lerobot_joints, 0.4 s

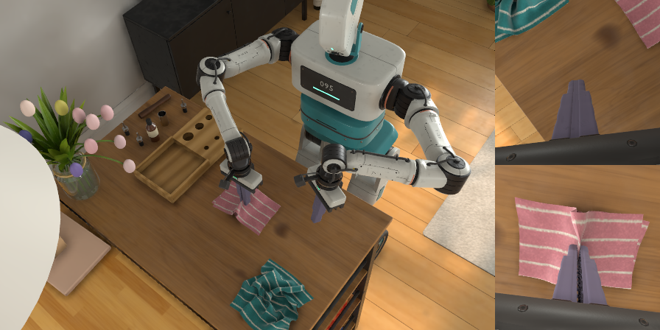R joints 103 14 -103 76 -75 84 -121, 519 -53 981, 0 -1 -100, 0 -100 1, 3. L joints 103 47 -85 104 97 -93 32, 480 194 1063, 16 -8 -98, -43 -90 0, 0. Torso joints 378. Base. Camera 1119 608 2344, -42 -44 -80, -63 77 -9
{"right_j1.pos": 103.3, "right_j2.pos": 14.2, "right_j3.pos": -103.4, "right_j4.pos": 75.8, "right_j5.pos": -75.3, "right_j6.pos": 83.9, "right_j7.pos": -121.0, "right_grip.pos": 2, "left_j1.pos": 102.9, "left_j2.pos": 47.0, "left_j3.pos": -85.3, "left_j4.pos": 104.1, "left_j5.pos": 96.7, "left_j6.pos": -92.9, "left_j7.pos": 32.4, "left_grip.pos": 0, "t1.pos": 377.7, "forward.pos": 0.0, "left.pos": 0.0, "turn_left.pos": 0.0}

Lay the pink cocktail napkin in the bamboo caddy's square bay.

{"right_j1.pos": 109.5, "right_j2.pos": 18.1, "right_j3.pos": -98.8, "right_j4.pos": 72.5, "right_j5.pos": -71.0, "right_j6.pos": 92.3, "right_j7.pos": -126.1, "right_grip.pos": 4, "left_j1.pos": 102.8, "left_j2.pos": 47.0, "left_j3.pos": -85.3, "left_j4.pos": 104.1, "left_j5.pos": 96.7, "left_j6.pos": -92.9, "left_j7.pos": 32.4, "left_grip.pos": 0, "t1.pos": 377.6, "forward.pos": 0.0, "left.pos": 0.0, "turn_left.pos": 0.0}
